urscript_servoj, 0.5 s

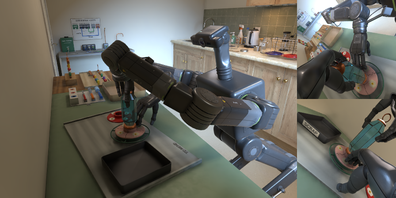R joints 121 38 -91 136 -131 74 -97, 466 -22 893, 30 14 -94, 86 40 33, 67, tips 15 6 124, 21 88 125, 4 88 125, -12 89 122, -28 91 109. L joints 122 14 -72 57 126 -99 -55, 543 16 1024, 0 0 -100, 37 93 0, 54, tips 15 -14 125, 21 -82 126, 4 -83 126, -13 -79 122, -27 -81 110. Torso joints 121. Base. Camera 713 766 1332, -29 -88 -37, -95 32 -2
servoj([2.1142, 0.6545, -1.5894, 2.3812, -2.2880, 1.2979, -1.6844]) # right
rq_move(77) # right
set_thumb([0.015, 0.006, 0.124]) # right
set_index([0.021, 0.088, 0.125]) # right
set_middle([0.004, 0.088, 0.125]) # right
set_ring([-0.012, 0.089, 0.122]) # right
set_little([-0.028, 0.091, 0.109]) # right
servoj([2.1290, 0.2514, -1.2480, 0.9975, 2.1957, -1.7217, -0.9645]) # left
rq_move(112) # left
set_thumb([0.015, -0.014, 0.125]) # left
set_index([0.021, -0.082, 0.126]) # left
set_middle([0.004, -0.083, 0.126]) # left
set_ring([-0.013, -0.079, 0.122]) # left
set_little([-0.027, -0.081, 0.110]) # left
set_torso([0.121])
set_base([0.000, 0.000, 0.0000])

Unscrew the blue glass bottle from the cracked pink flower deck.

servoj([2.1123, 0.6498, -1.5949, 2.3746, -2.2704, 1.2960, -1.6943]) # right
rq_move(116) # right
set_index([0.020, 0.080, 0.126]) # right
set_little([-0.028, 0.091, 0.108]) # right
servoj([2.2251, 0.4397, -1.3869, 1.3789, 2.0259, -1.3432, -0.2539]) # left
rq_move(155) # left
set_thumb([0.017, -0.045, 0.117]) # left
set_index([0.021, -0.063, 0.123]) # left
set_middle([0.004, -0.069, 0.123]) # left
set_ring([-0.013, -0.076, 0.122]) # left
set_little([-0.027, -0.077, 0.110]) # left
set_base([0.000, 0.000, -0.0002])
